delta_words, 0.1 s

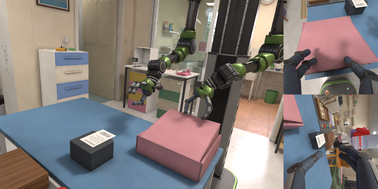R -17 240 776, -55 25 -80, -23 -96 -15, 39, tips 0 -29 145, 12 28 147, -12 28 147. L 261 289 763, -41 78 -46, -65 10 75, 76, tips 0 42 146, 12 -59 147, -12 -42 146. Base. Camera 1188, 2 28 96, 100 -8 0

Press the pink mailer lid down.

R left 18 up 1 near 22 tipaway 2 tipleft 4 open 1t500500500i500500500m500500500 L left 4 down 6 tipaway 0 open 1t500500500i500500500m500500500 B500500500
